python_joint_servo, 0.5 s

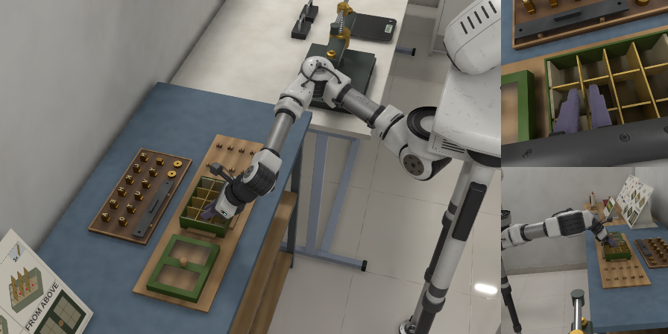R joints 24 103 -98 117 -123 78 96, 747 253 45, 65 5 -76, 8 -100 0, 15. Torso joints 556. Camera 212 1261 1314, 27 -67 -70, -93 -38 0
arm.servo_j([0.416, 1.802, -1.718, 2.045, -2.151, 1.360, 1.682])
arm.gripper.move(0.015)
torso.move(0.556)

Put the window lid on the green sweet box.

arm.servo_j([0.421, 1.824, -1.686, 2.044, -2.116, 1.371, 1.665])
arm.gripper.move(0.020)
